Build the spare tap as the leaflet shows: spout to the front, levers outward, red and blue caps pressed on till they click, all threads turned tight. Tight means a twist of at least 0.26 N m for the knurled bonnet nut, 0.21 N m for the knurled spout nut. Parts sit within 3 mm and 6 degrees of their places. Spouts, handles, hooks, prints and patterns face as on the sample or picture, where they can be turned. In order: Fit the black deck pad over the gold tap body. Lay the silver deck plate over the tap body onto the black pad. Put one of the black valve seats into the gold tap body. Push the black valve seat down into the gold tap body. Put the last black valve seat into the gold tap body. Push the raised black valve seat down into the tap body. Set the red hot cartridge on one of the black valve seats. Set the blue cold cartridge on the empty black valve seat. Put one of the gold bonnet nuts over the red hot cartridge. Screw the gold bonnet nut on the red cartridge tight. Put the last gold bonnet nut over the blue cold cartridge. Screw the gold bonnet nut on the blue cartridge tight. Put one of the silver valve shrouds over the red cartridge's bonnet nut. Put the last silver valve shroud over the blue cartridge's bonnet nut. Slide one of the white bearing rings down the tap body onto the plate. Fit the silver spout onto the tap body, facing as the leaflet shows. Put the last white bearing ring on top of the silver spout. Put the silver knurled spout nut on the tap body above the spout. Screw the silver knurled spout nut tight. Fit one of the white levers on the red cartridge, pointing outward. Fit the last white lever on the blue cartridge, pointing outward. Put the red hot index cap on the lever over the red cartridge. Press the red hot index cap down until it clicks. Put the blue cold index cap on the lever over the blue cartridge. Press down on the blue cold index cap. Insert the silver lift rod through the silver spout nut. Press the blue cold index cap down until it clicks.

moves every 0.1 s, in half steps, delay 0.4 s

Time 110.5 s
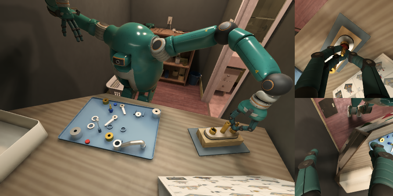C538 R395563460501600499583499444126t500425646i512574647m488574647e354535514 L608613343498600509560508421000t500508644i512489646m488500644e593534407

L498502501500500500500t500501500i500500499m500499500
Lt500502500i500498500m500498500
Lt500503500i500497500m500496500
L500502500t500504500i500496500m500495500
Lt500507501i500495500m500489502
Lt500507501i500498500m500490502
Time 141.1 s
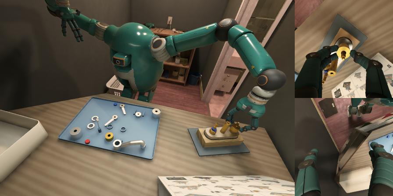C538 R395563459501600499583499444126t500425646i512574647m488574647e354535514 L609613344500600500555500416027t500523646i512479646m488479646e595531414

L498500501502590499500e508510505
L498500501502590499500
L498500501500590500500
L498502501500582500500t500492498i500505499m500505499
L498506501500548500500t500497499i500502499m500502499
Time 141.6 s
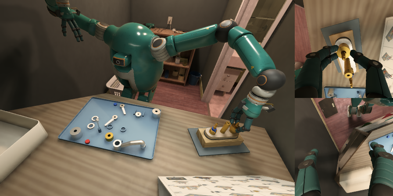C538 R395563459500600499583499444126t500425646i512574647m488574647e354535514 L609613344500600500474500403027t500523646i512479646m488479646e596533415

L498508501500504500500t500501500i500499500m500499500
L500508500500452500500t500502500i500498500m500498500
L500506500501410502500t500504500i500497500m500497500e497500495
L502502499500392500500t500503500m500497500
L502500499498388501500
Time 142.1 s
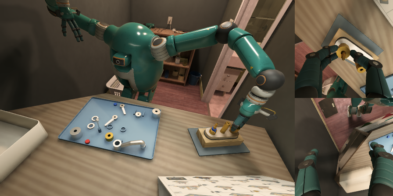C538 R395563460501600499583499444126t500425646i512574647m488574647e354535514 L609613344500600500422500437028t500523646i512478647m488478646e597535416

L502498499498388501500i500499500
L502498499500390500500i500499500e496494498
L500500500500390500500
L500500500498394501500t500495500i500504500m500504500
L500500500500424500500i500505500m500505500
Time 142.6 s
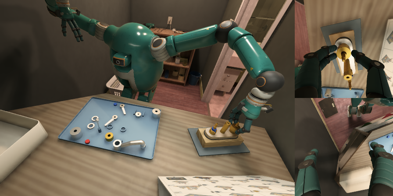C538 R395563460500600499583499444126t500425646i512574647m488574647e354535514 L609614344500600500497500400035t500527646i512475647m488475646e596533414

L500500500500460500500t500495500i500505500
L500502500500482500500t500500499i500505500m500505500
Lt500498499i500501500m500501500
L500500500500512500500t500494498i500503499m500503499
L500500500500534500500t500490497i500505498m500505498
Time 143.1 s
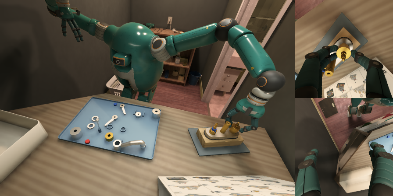C538 R395563460500600499583499444126t500425646i512574647m488574647e354535514 L609614344500600500574500433030t500525646i512478647m488478647e594531413

L500500500500568500500t500488497i500507498m500506498e508510505
L500500500500596500500i500508498m500506498
L500500500502608499500
L498500501502610499500
L498500501500612500500e509510506
